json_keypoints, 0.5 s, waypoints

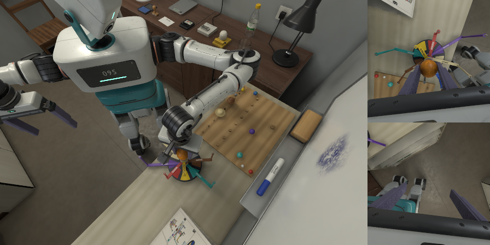R 283 -234 275, 0 0 -100, 0 -100 0, 128. L 441 205 174, 0 0 -100, -52 -85 0, 48. Base. Camera 636 200 785, -47 5 -88, 19 98 -5
{"right": {"points": [283.1, -233.7, 394.8, 283.1, -159.6, 274.9, 283.1, -307.6, 274.7]}, "left": {"points": [441.6, 205.5, 293.6, 423.7, 176.5, 173.6, 459.1, 234.3, 173.5]}, "base": [0.0, 0.0, 0.000]}

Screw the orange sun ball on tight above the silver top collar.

{"right": {"points": [282.9, -233.7, 395.1, 282.9, -159.6, 275.1, 282.9, -307.6, 275.0]}, "left": {"points": [441.6, 206.4, 294.4, 417.4, 183.4, 174.5, 465.2, 228.7, 174.3]}}
